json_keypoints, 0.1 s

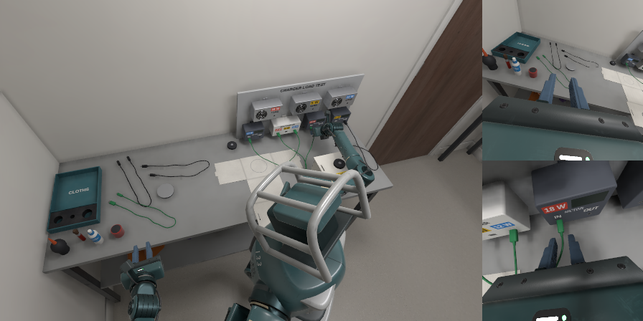R 118 -826 66, 41 -49 -77, -76 -65 1, 22. L 476 148 273, 64 -67 -38, -72 -70 1, 27. Base. Camera 87 312 1139, 23 -57 -79, -91 -42 3
{"right": {"points": [68.5, -767.2, 158.0, 133.9, -812.2, 65.5, 101.7, -839.7, 65.9]}, "left": {"points": [399.2, 227.7, 318.5, 459.7, 131.4, 273.4, 493.3, 164.2, 273.1]}, "base": [0.0, 0.0, 0.000]}

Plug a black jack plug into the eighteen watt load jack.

{"right": {"points": [73.8, -760.5, 178.0, 139.9, -804.3, 85.5, 108.2, -832.4, 85.9]}, "left": {"points": [399.2, 227.7, 318.5, 459.7, 131.5, 273.4, 493.3, 164.2, 273.0]}, "base": [0.0, -0.1, 0.000]}
